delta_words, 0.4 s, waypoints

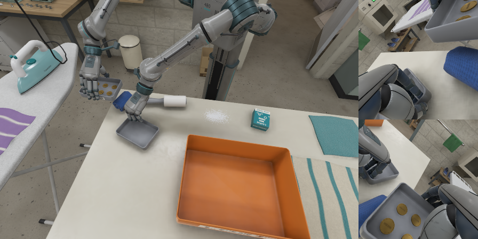R -319 527 533, 0 100 -1, -15 -1 -99, 93, tips 15 -16 120, 22 106 117, 5 104 123, -12 109 118, -28 100 99. L -174 604 440, 0 100 0, 67 0 74, 1, tips 16 -39 122, 21 -56 121, 4 -53 123, -13 -49 119, -27 -50 106. Camera 629, 2 82 58, 100 -2 0

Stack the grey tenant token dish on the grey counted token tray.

R right 0 close 1t494516502i500490503m500489501r501489504l500500500 L right 0 open 29t500514500i500486501m500485500r500482500l499482502
